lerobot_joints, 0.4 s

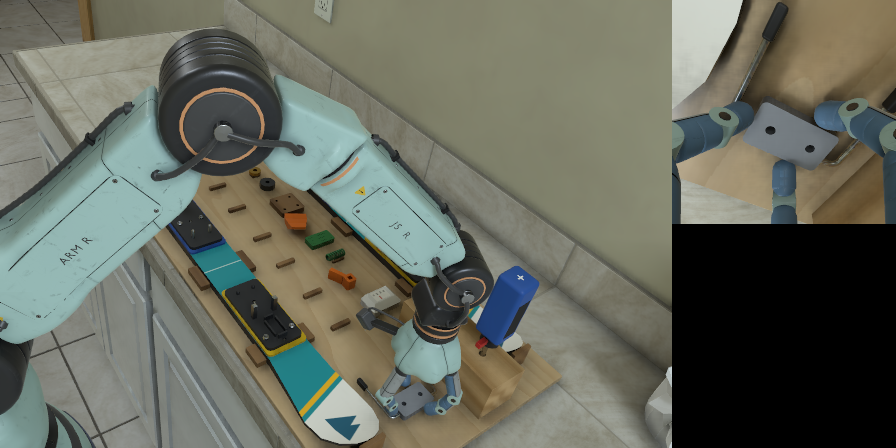R joints 25 29 97 5 47 -27, 458 -213 29, 0 0 -100, 100 -1 0, 47, tips 0 -31 146, 27 16 147, -27 16 146. Torso joints 279. Base. Camera -21 -519 750, 53 58 -62, 80 -59 13
{"j1.pos": 24.5, "j2.pos": 29.2, "j3.pos": 97.2, "j4.pos": 4.5, "j5.pos": 47.1, "j6.pos": -26.9, "grip.pos": 33, "thumb_x.pos": 0.0, "thumb_y.pos": -31.2, "thumb_z.pos": 146.5, "index_x.pos": 27.3, "index_y.pos": 15.8, "index_z.pos": 146.5, "middle_x.pos": -27.0, "middle_y.pos": 15.8, "middle_z.pos": 146.4, "t1.pos": 278.8, "forward.pos": 0.0, "left.pos": 0.0, "turn_left.pos": 0.0}

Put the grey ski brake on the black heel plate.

{"j1.pos": 24.5, "j2.pos": 29.4, "j3.pos": 97.3, "j4.pos": 4.5, "j5.pos": 46.8, "j6.pos": -26.9, "grip.pos": 29, "thumb_x.pos": 0.0, "thumb_y.pos": -31.1, "thumb_z.pos": 146.2, "index_x.pos": 23.3, "index_y.pos": 13.8, "index_z.pos": 146.5, "middle_x.pos": -23.0, "middle_y.pos": 13.8, "middle_z.pos": 146.4, "t1.pos": 278.8, "forward.pos": 0.1, "left.pos": 0.0, "turn_left.pos": 0.0}
